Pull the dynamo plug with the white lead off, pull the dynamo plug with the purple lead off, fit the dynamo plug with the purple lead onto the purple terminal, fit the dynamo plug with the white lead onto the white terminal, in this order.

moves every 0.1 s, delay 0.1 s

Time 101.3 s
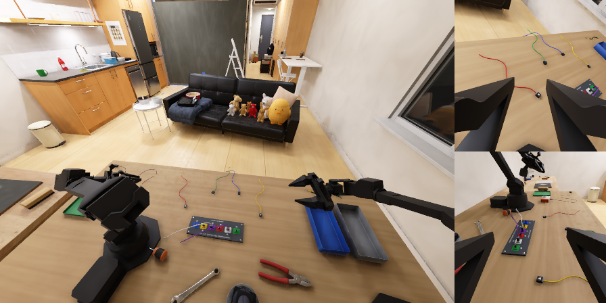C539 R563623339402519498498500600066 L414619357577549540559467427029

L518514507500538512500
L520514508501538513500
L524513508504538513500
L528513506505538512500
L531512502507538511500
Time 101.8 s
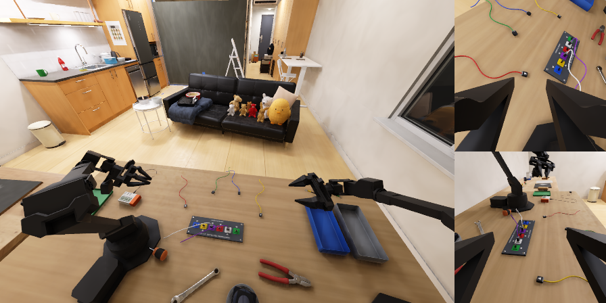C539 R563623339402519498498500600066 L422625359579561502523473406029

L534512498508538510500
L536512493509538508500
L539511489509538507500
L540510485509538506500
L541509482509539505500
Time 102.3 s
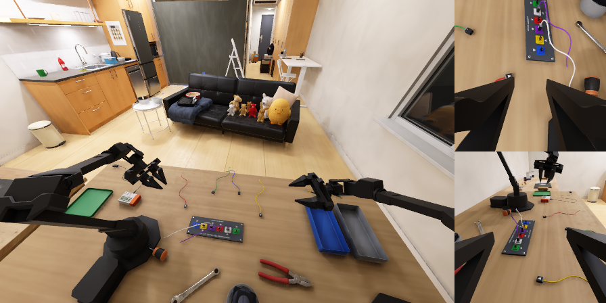C539 R563623339402519498498500600066 L437630356563571469474481405029

L542509479509539504500
L543509478509539503500
L544509477509539502500
L545509475510539501500
L546510474511539500500
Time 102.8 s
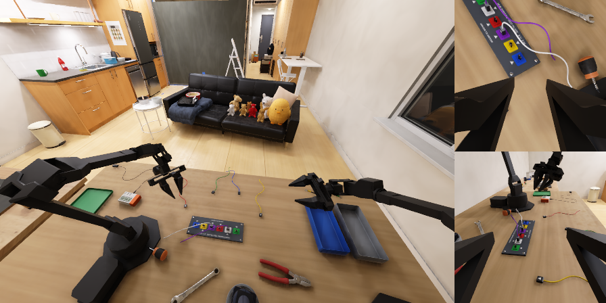C539 R563623339402519498498500600066 L453635346536578448429487431029

L547513474513538499500
L548517477514538497500
L549521481515537496500
L548523485516535495500
L546524488515531495500
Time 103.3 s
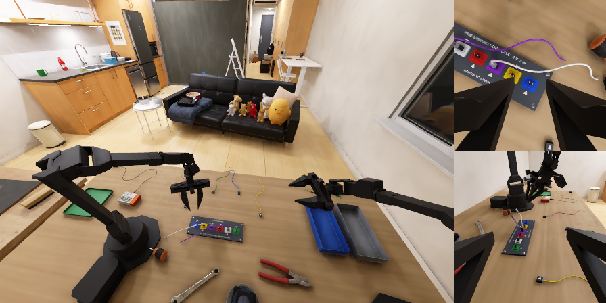C539 R563623339402519498498500600066 L472643335507587451402497481029

L541523491514527495500
L534521493512522495500
L526517496508516496500
L518513499505509498500
L511507501502504499500
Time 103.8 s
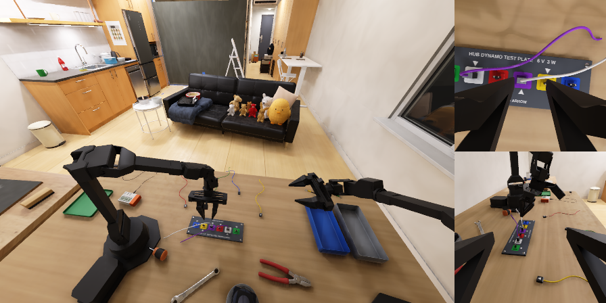C539 R563623339402519498498500600066 L484653331497593463401501510029

hold
L506499502
hold
hold
hold
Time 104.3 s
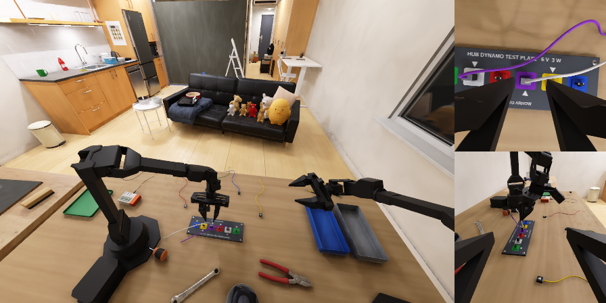C539 R563623339402519498498500600066 L484654331496593463401500511029

L505496502
L506498506501501499500
L506501509502502500500
L504508507
L501514504
L502517500
L501519498
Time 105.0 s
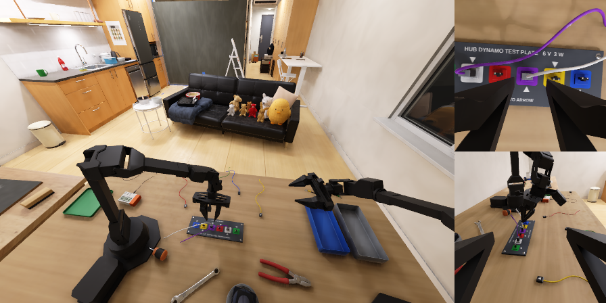C539 R563623339402519498498500600066 L485657332495593464401499512029

L502518495500500500500
L503516494
L503513494
L502509496
hold
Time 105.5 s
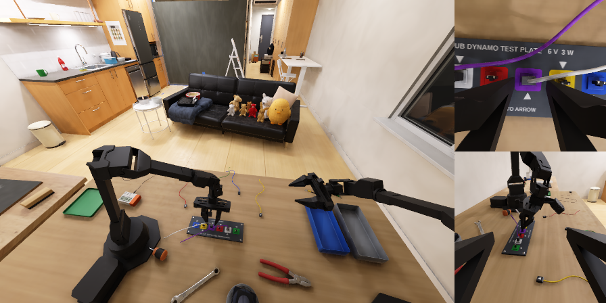C539 R563623339402519498498500600066 L485664331494593464401498512029

hold
L502500499
hold
hold
hold
L502499499500500499471
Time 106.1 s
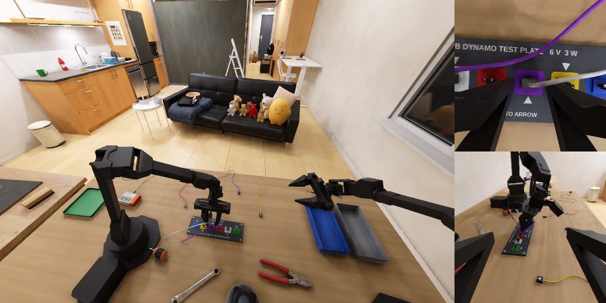C539 R563623339402519498498500600066 L485666331494593464401498512029

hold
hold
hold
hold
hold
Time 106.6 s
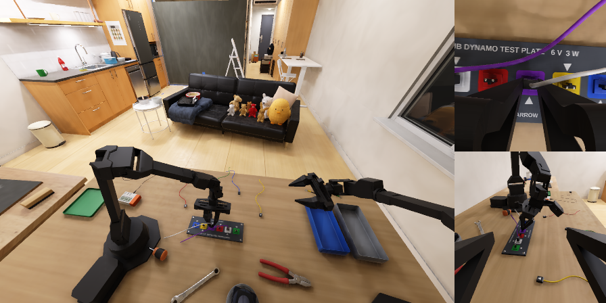C539 R563623339402519498498500600066 L485666331494593464401499512013

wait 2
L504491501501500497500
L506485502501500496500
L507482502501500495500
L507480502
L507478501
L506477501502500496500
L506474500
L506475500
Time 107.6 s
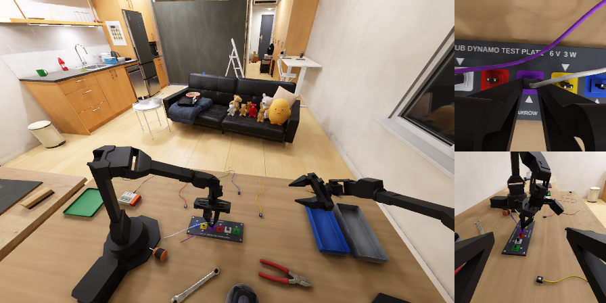C539 R563623339402519498498500600066 L485663331495593464401499512012

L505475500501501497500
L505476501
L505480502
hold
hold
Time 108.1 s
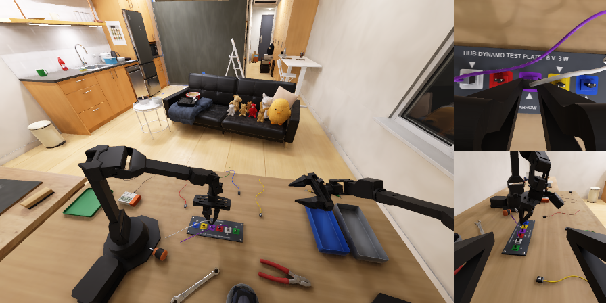C539 R563623339402519498498500600066 L486658330495593464401499513013

hold
L505485505505499498500
L506481509508497499500
L507482516513495503500
L507485524517493507500
